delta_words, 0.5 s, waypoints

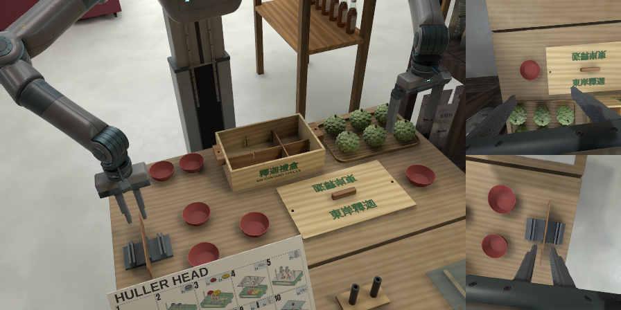R -337 830 716, 0 100 0, -96 0 -29, 30. L 471 743 955, 0 100 0, -93 0 -36, 128. Base. Camera 1692, -5 66 75, 100 8 0

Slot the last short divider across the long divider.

R down 83 tipaway 0 L right 0 B500500500
